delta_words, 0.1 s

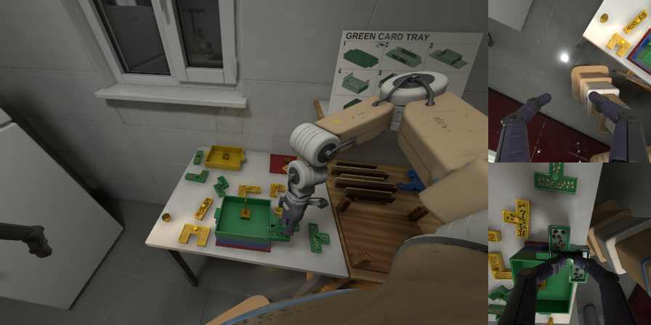R 131 516 260, -5 100 -3, -7 -3 -100, 9, tips 0 -13 145, 0 12 146. L -380 311 94, 0 100 0, 90 0 44, 59, tips 0 38 146, 0 -38 146. Base. Head -26 43. Camera 1477, 0 68 73, 100 0 0

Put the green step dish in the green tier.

R left 49 up 7 away 11 tipaway 0 close 9t500514494i500479490 L right 0 tipaway 0 open 1t500500500i500500500 B500500500
